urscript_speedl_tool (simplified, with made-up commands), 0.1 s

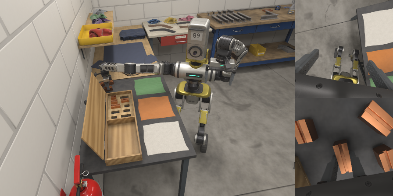R -393 940 1361, 0 100 0, -22 0 97, 28. L 339 565 831, 0 100 0, -96 0 29, 110. Base. Camera 1793, -3 62 78, 100 5 0

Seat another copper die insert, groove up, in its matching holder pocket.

right: speedl(in_tool([0.000, 0.004, -0.045, 0.00, 0.00, 0.00]), a=5)
right: rq_move(254)
left: speedl(in_tool([0.000, 0.000, 0.000, 0.00, 0.00, 0.00]), a=5)
left: rq_move(0)
set_base([0.000, 0.000, 0.00])
